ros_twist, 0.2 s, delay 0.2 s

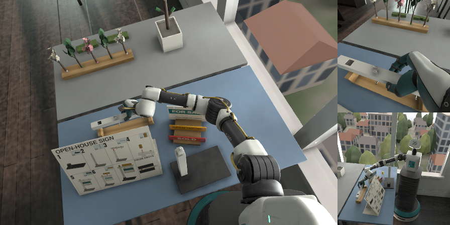R 543 -567 879, 51 20 -84, 28 -96 -6, 25, tips 15 26 124, 23 66 126, 7 66 126, -9 41 57, -21 40 52. Base. Camera 232 -35 1891, 7 -46 -88, -100 2 -9

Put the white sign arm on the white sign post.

twist: {linear: {x: 0.001, y: 0.000, z: 0.002}, angular: {x: 0.00, y: 0.00, z: 0.00}}
gripper: {position: 0.010}
thumb: {thumb_x: 0.000, thumb_y: 0.000, thumb_z: 0.000}
index: {index_x: 0.000, index_y: 0.000, index_z: 0.000}
middle: {middle_x: 0.000, middle_y: 0.000, middle_z: 0.000}
ring: {ring_x: 0.000, ring_y: 0.010, ring_z: -0.005}
little: {little_x: 0.000, little_y: 0.000, little_z: 0.000}
cmd_vel: {linear: {x: 0.000, y: 0.000}, angular: {z: 0.00}}
